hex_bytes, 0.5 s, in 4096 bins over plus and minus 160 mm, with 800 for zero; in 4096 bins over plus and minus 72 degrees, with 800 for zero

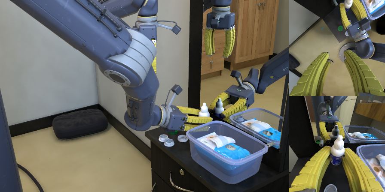R 186 506 975, 90 29 34, 35 0 -94, 32. L 3 340 1039, 0 100 0, 2 0 -100, 42. Camera 568, -1 39 92, 100 3 0

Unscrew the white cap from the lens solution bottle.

96A89C3A180B8067F9FE1A209E97F18097FDA1D9F4
